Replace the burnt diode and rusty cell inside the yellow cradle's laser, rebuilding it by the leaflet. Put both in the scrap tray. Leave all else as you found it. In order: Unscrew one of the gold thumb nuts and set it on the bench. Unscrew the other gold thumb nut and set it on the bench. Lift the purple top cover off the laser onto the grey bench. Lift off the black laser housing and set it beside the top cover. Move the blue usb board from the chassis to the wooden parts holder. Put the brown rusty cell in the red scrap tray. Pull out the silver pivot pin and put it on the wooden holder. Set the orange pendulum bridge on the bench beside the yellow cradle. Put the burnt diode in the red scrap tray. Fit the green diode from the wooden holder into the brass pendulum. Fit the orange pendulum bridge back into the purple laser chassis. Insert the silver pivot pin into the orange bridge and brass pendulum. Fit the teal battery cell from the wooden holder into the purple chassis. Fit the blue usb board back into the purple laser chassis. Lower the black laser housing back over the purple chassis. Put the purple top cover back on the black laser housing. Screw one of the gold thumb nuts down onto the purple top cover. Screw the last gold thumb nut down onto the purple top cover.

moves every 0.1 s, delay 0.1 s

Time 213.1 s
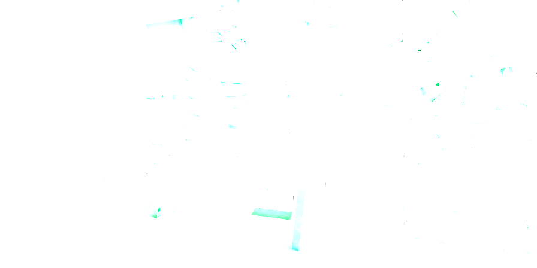C521 R576561526500600500578500562128e648506546 L506574436500600500589500545020e503527363

L500500499500558500500
L500500499500558500500
L499500499500559501500
L499500499499559501500
L499500499499558501500
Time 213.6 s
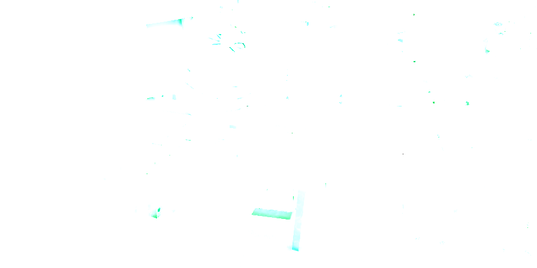C521 R576561526500600500578500562128e648506546 L506574436500600500579500439020e503528363

L499500499500558500500e501499499
L499500499500558500500
L499500499500558501500
L499500499500559501500
L499500500500559500500
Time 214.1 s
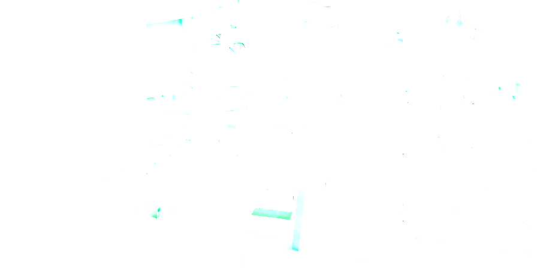C521 R576561526500600500578500562128e648506546 L506574436500600500480500402020e503528364

L499500500500558500500
L499500500500554500510e502497498
L499500500500534500508
hold
hold
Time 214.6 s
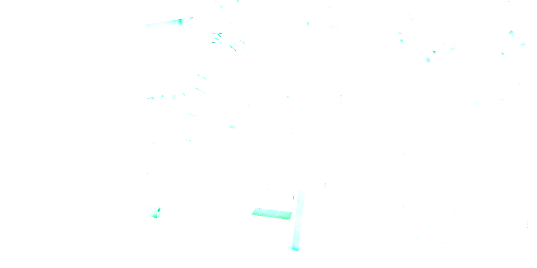C521 R576561526500600500578500562128e648506546 L506574436500600500408500460028e503527363

L500500500500496500500
L500500500500475500500
L500500500500453500500
L500500500500444501500
L500500500500442501500
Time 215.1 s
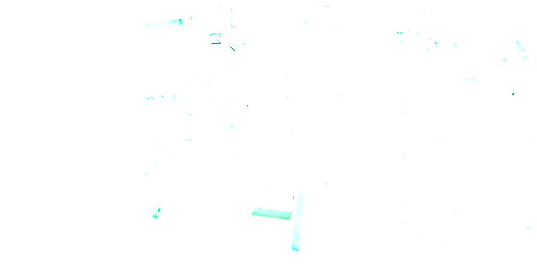C521 R576561526500600500578500562128e648506546 L506574436500600500428500430028e503527363

L500500500500441500500
L500500500500441500500
L500500500500442500500
L500500500500442500500
L500500500500442500500
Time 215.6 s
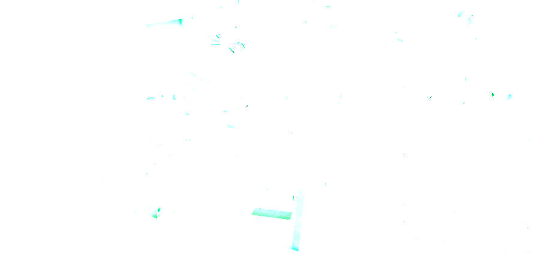C521 R576561526500600500578500562128e648506546 L506574436500600500531500405028e503528364

L500500500500442500500e501498499
L500500500500442500500
L500500500500441500500
L500500500500441500500
L500500500500442500500
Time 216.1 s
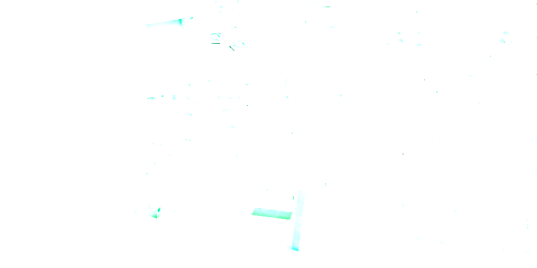C521 R576561526500600500578500562128e648506546 L506574436500600500599500487028e503527364

L500500500500442500500
L500500500500442500500e501498499
L500500500500442500500
L500500500500442500500
L500500500500441500500
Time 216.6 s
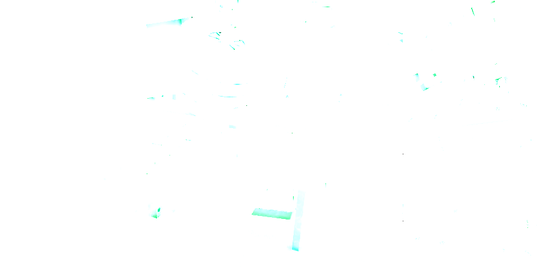C521 R576561526500600500578500562128e648506546 L506574436500600500556500583028e503527364

L500500500501441500500
L500500500501442500500
L500500500500442500500e501498499
L500500500500442500500
L500500500500446500484
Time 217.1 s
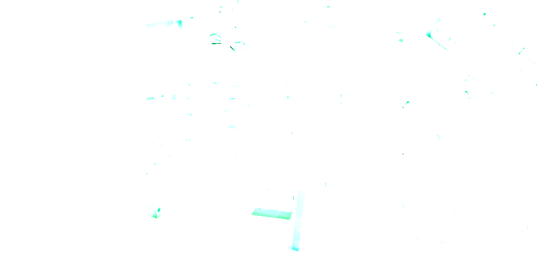C521 R576561526500600500578500562128e648506546 L506574436500600500449500586028e503527363

L501500500500466500500
L500500500500488500500
L500500500
hold
L500500500500500500500
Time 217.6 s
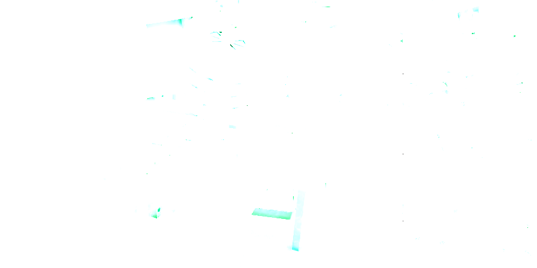C521 R576561526500600500578500562128e648506546 L506574436500600500413500549020e503527363

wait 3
L500500500500525500500
L500500500500550500500
L500500500500557500500
L500500500500558500500
L500500500500559500500e502497498
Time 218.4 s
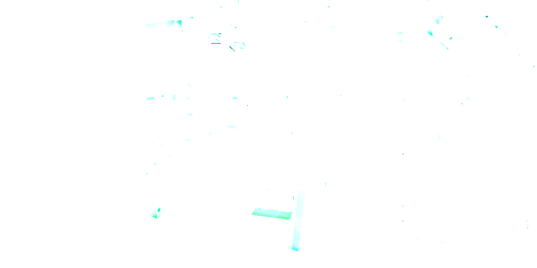C521 R576561526500600500578500562128e648506546 L506574436500600500465500594020e503527363

L500500499500558500500
L500500499500558500500
L500500499499559500500
L500500499499559500500
L500500499499558500500
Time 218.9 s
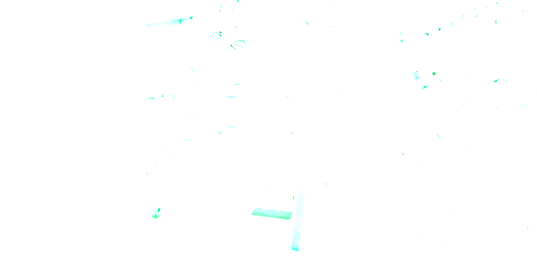C521 R576561526500600500578500562128e648506546 L506574436500600500570500572020e503527363

L500500499500558500500
L500500499500558500500
L500500499500559501500
L499500499500559501500
L499500499499558500500e501497500
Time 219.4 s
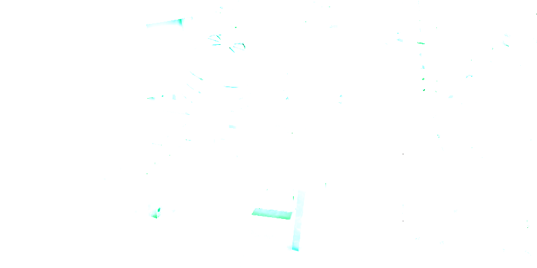C521 R576561526500600500578500562128e648506546 L506574436500600501595500468020e503528363

L499500499499558500500
L499500499500558501500
L499500499500558501500
L499500500500559501500
L499500500500559500500
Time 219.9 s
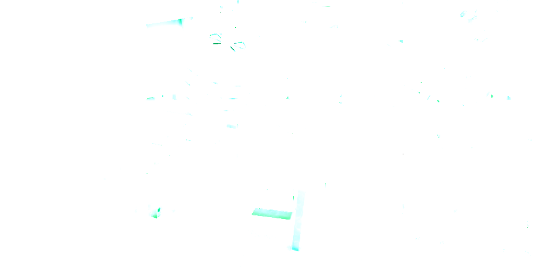C521 R576561526500600500578500562128e648506545 L506574436500600500514500401020e503527363

L499500499500558500500
L499500499500558501500
L499500500500559501500
L499500500500555500510e501498499
L499500500500533500508
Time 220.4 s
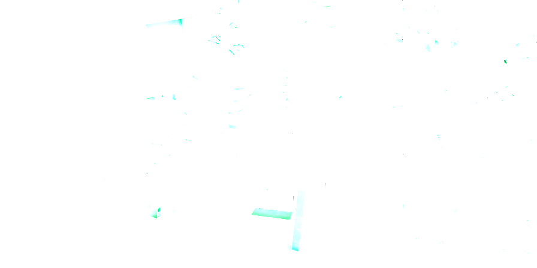C521 R576561526500600500578500563128e648506545 L506574436500600500417500444020e503528364

L500500500500511500500
hold
hold
hold
L500500500500496500500
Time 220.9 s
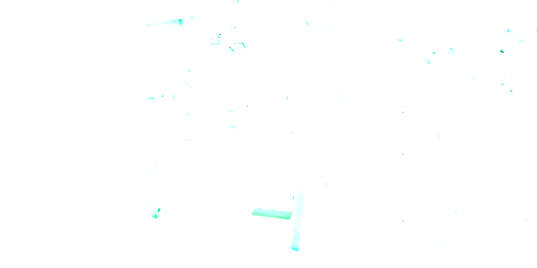C521 R576561526500600500578500563128e648506546 L506574436500600500408500461028e503528363

L500500500500475500500
L500500500500453500500
L500500500500444500500
L500500500500442500500
L500500500500441500500
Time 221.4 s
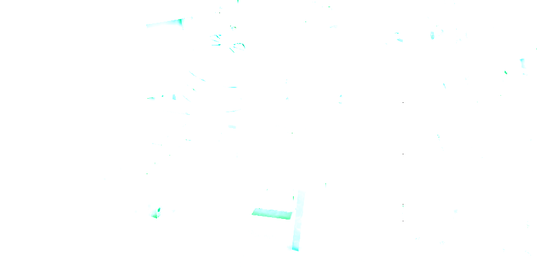C521 R576561526500600500578500562128e648506546 L506574436500600500455500411028e503528363

L500500500500441500500
L500500500500442500500
L500500500500442500500e501497500
L500500500500442500500
L500500500500442500500
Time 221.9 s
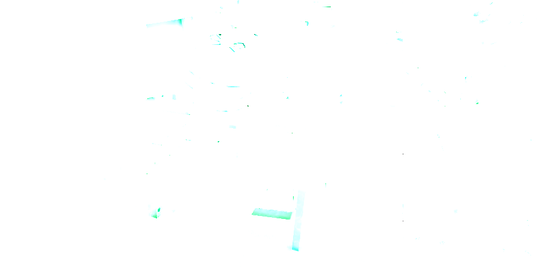C521 R576561526500600500578500563128e648505546 L506574436500600500561500420028e503528363

L500501500500442500500
L500500500500441500500
L500500500500441500500
L500500500500442499500
L500500500500442499500e501497500
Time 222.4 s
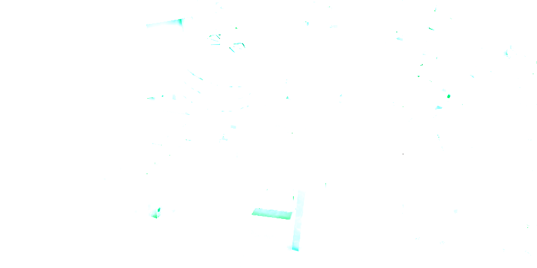C521 R576561526500600500578500562128e648505546 L506574436499600500598501520028e503528363

L500500500500442500500
L500500500500442500500
L500500500500442500500
L500500500500441500500
L500500500500441500500
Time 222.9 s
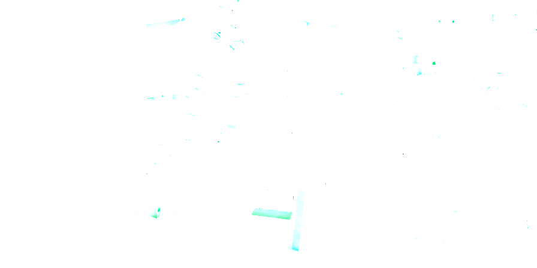C521 R576561526500600500578500562128e648505546 L506574436500600500525500597028e503527363

L500500500500442500500
L500500500500442500500
L500500500501442500500e502498499
L500500500501446500484
L500500500500466500500
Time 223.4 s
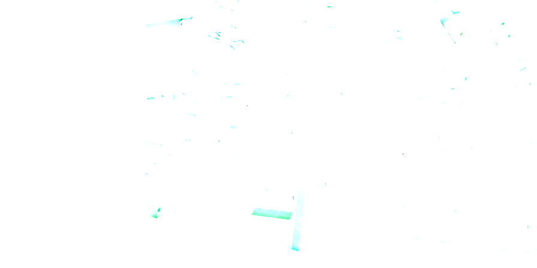C521 R576561526500600500578500562128e648505546 L506574436500600500425500566028e503527363

L500500500500488500500
L500500500500498500500
hold
hold
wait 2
L500500500500523500500
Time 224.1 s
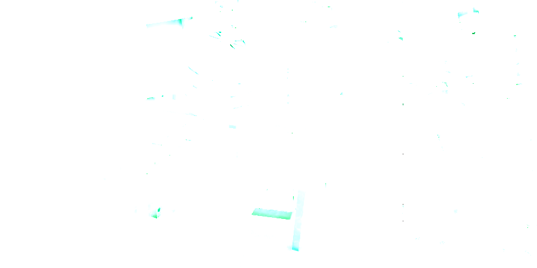C521 R576561526500600500578500562128e648505546 L506574436500600500413500549020e503527363

L500500500500546500500
L500500500500553500500
L500500500500554500500
L500500500500554500500
L500500500500554500500
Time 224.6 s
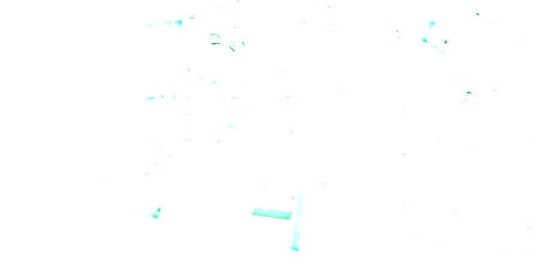C521 R576561526500600500578500562128e648505546 L506574436500600500480500598020e503527363

Re500500499 L500500500500554500500e501497499
L501500500500554500500
L500500499500554500500
L500500499500554500500
L500500499500553500500
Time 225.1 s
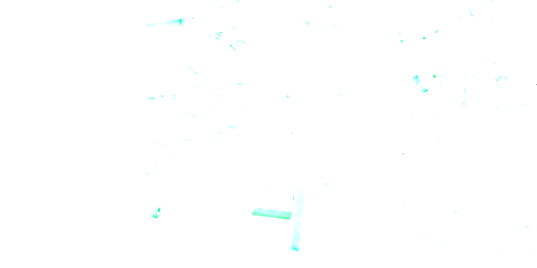C521 R576561526500600500578500562128e648505545 L506574436500600500574500567020e503527363

L500500499499554500500
L500500499499554500500
L500500499500554500500
L500500499500554500500
L500500499500554500500
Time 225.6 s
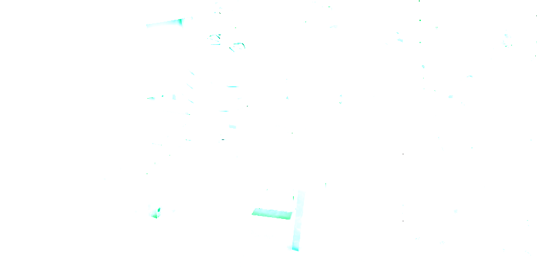C521 R576561526500600500578500562128e648505545 L506574436500600500596500470020e503528364

L499500499500554500500e502497499
L499500499500554500500
L499500499500553501500
L499500499500554501500
L499500499500554501500
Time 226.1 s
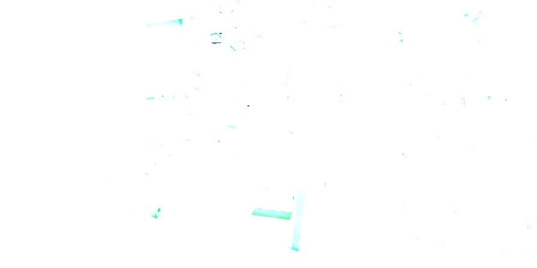C521 R576561526500600500578500562128e648505545 L506575436500600500524500403020e503527363

L499500500500554500500
L499500500500555500500
L500500500500498500500
hold
hold
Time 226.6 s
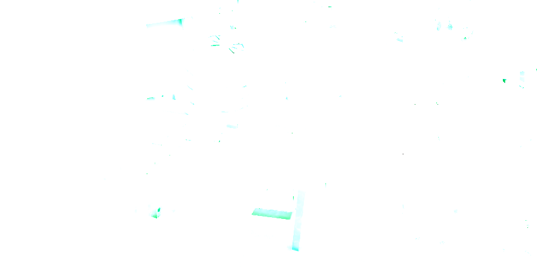C521 R576561526500600500578500562128e648505545 L506575436500600500474500403020e502528364

hold
hold
hold
hold
L500500500500499500510
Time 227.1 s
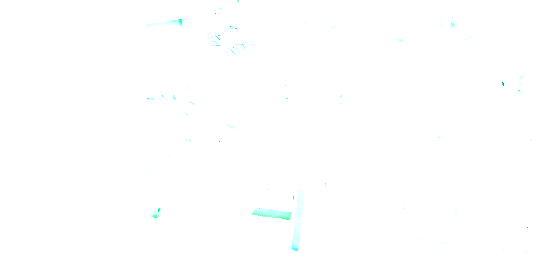C521 R576561526500600500578500562128e648505545 L506575436500600500475500403020e503528364

L500500500500499500508
hold
hold
hold
hold
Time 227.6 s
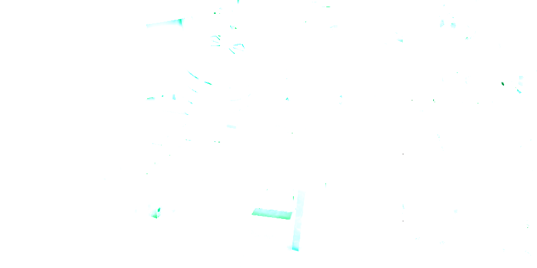C521 R576561526500600500578500562128e648505545 L506575436500600500476500403028e503528364

L500499500
L500496500
L500491500
L500484500500499500500
L499480502500496500500
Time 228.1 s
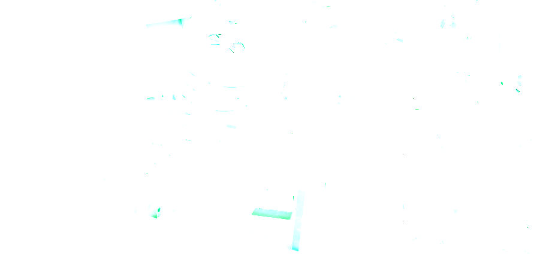C521 R576561526500600500578500562128e648505545 L506572436500600500476500403028e502528364

L498481507500488500500
L497486511500479500500
L495495516500468500500e494493516
L493503520500460500500e494493517
L492507522500456500500e494495518
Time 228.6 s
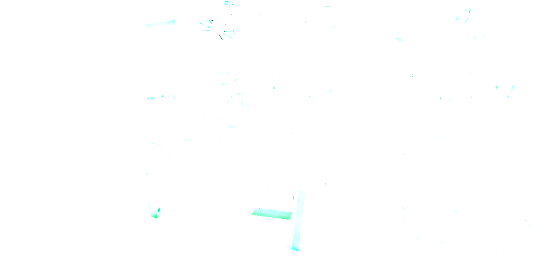C521 R576561526500600500578500562128e648505545 L504565442500600500517500401028e500524370

L493508523500454500500e494496519
L493508523500454500500e495494519
L493509522500454500500
L493511522500454500500
L493516522500455500500
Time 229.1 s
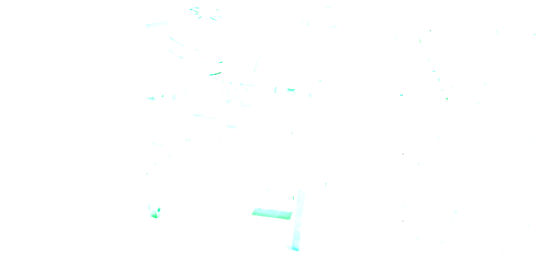C521 R576561526500600500578500562128e648505545 L500569454500600500586500450028e497522381

L493524521501458501500
L494532520501461501500
L495536516500467500500e498505510
L496535513500474500500e498506509
L497527509501482500500
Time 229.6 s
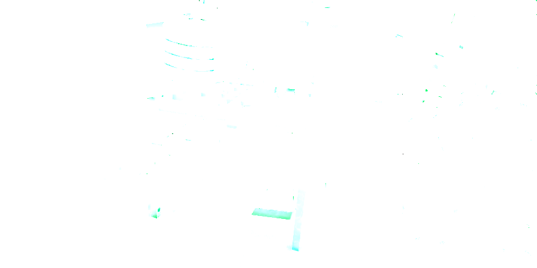C521 R576561526500600500578500562128e648505545 L497585465500600499598500520028e495524390

L499520505501490500500
L499514501
L499509500
L500506500
hold
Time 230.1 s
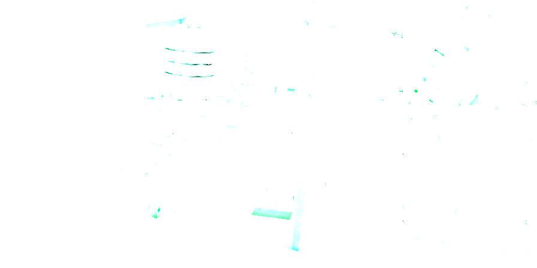C521 R576561526500600500578500562128e648505545 L496594467500600500594500533028e494527391

L501501500
hold
hold
hold
L500502500
L500504500
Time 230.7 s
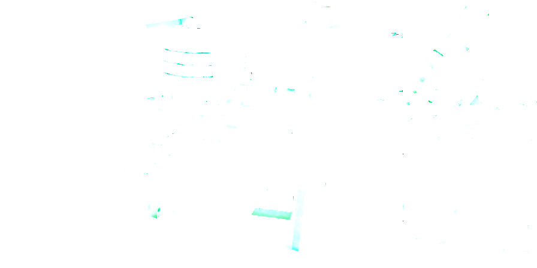C521 R576561526500600500578500562128e648505545 L496595467500600500595500533028e494527391

L501508500
L501510500
L500509500
L500506500500500500484
hold
